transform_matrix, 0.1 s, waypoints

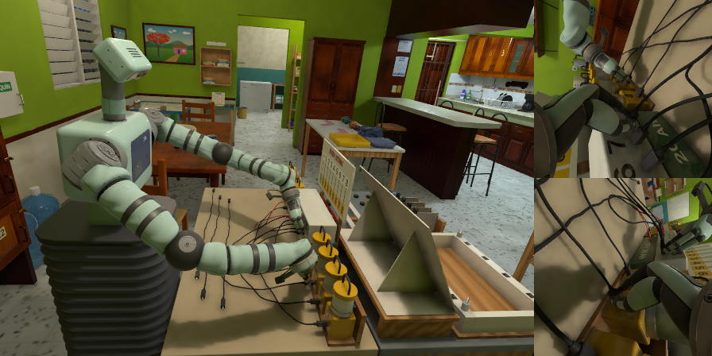R 620 -218 45, 43 0 -91, -1 100 0, 1, tips 15 30 105, 14 49 105, 6 38 53. L 620 -49 120, 42 0 -91, 0 100 0, 2, tips 14 -29 104, 15 -48 105, 6 -38 53. Base. Camera 391 -948 676, 10 92 -37, 99 -8 6
right matrix: -0.905 -0.011 0.425 0.620 -0.010 1.000 0.004 -0.218 -0.425 0.000 -0.905 0.045; gripper: 0.001; thumb: 0.015 0.030 0.105; index: 0.014 0.049 0.105; middle: 0.006 0.038 0.053
left matrix: -0.906 -0.003 0.423 0.620 -0.003 1.000 0.002 -0.049 -0.423 0.000 -0.906 0.120; gripper: 0.002; thumb: 0.014 -0.029 0.104; index: 0.015 -0.048 0.105; middle: 0.006 -0.038 0.053
base: 0.000 0.000 0.000

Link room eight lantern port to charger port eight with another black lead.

right matrix: -0.905 -0.007 0.424 0.628 -0.007 1.000 0.001 -0.218 -0.424 -0.002 -0.906 0.042; gripper: 0.000; thumb: 0.015 0.054 0.094; index: 0.018 0.026 0.094
left matrix: -0.907 -0.011 0.422 0.630 -0.010 1.000 0.004 -0.046 -0.422 -0.001 -0.907 0.117; gripper: 0.000; thumb: 0.014 -0.050 0.095; index: 0.017 -0.026 0.095
